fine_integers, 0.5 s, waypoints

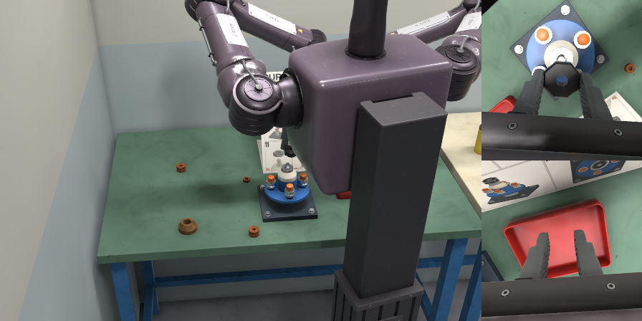R 357 -197 112, 0 0 -100, -38 -92 0, 27. L 312 45 177, -15 21 -97, 82 57 0, 38. Base. Camera -929 546 1047, 79 -23 -56, -29 -96 -2
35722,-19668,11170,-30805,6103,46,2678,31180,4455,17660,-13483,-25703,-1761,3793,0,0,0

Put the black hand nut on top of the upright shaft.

35625,-19695,11208,-30801,6097,27,2678,30178,5487,16636,-13488,-25712,-1767,2846,-8,15,-2
